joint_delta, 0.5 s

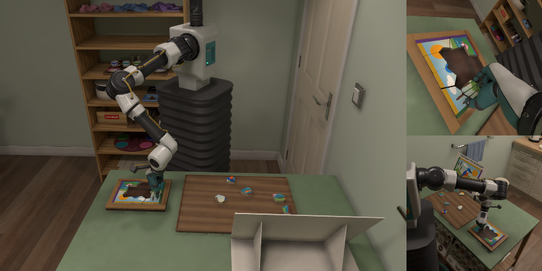R joints -48 77 100 87 -67 -148, 111 -522 37, 14 -8 -99, -86 49 -16, 32, tips 15 14 124, 15 79 125, 7 43 74, -10 41 65, -22 39 59. Torso joints 446. Base. Camera 887 -1296 898, -49 73 -48, 83 55 -1

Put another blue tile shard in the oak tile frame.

R529479490486470494501t500500500i500500500m500500500r500499501l500500500 B500500500
